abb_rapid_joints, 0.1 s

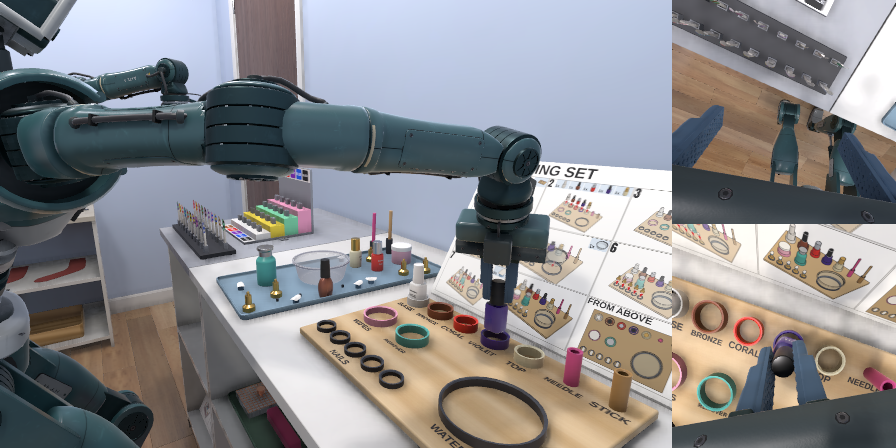R joints 98 70 -108 52 -69 70 -42, 507 -607 98, 28 11 -95, 35 -94 0, 18. L joints 123 53 -101 112 -66 98 -122, 393 223 263, 0 0 -100, 0 -100 0, 110. Torso joints 342. Base. Camera -37 -863 335, 65 72 -23, 74 -67 -1
T_ROB_R: MoveAbsJ [98.1,69.9,-108.5,51.9,-69.3,70.2,-42.3], vmax, fine, tool0;
T_ROB_R: g_MoveTo 18.2;
T_ROB_L: MoveAbsJ [122.8,53.3,-100.6,111.7,-66.2,97.5,-121.7], vmax, fine, tool0;
T_ROB_L: g_MoveTo 110.0;
Set_torso [342.5];
Set_base [0.0,0.0,0.0];

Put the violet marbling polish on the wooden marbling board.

T_ROB_R: MoveAbsJ [99.8,69.4,-112.5,51.5,-67.0,69.0,-42.9], vmax, fine, tool0;
T_ROB_R: g_MoveTo 0.2;
T_ROB_L: MoveAbsJ [122.9,53.2,-100.6,111.6,-66.0,97.7,-121.8], vmax, fine, tool0;
Set_torso [341.3];
Set_base [-0.1,-0.2,0.0];
